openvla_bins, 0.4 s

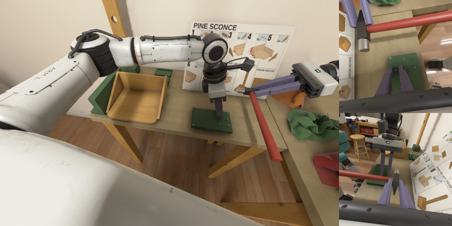R 335 -85 437, -85 19 48, 17 -78 60, 20. L 210 -10 481, 37 62 69, -18 78 -60, 21. Base. Head 20 52. Camera 413, 0 -62 -79

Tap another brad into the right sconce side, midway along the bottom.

128 128 128 128 128 128 0 128 128 128 128 128 128 0 128 128 128 128 128
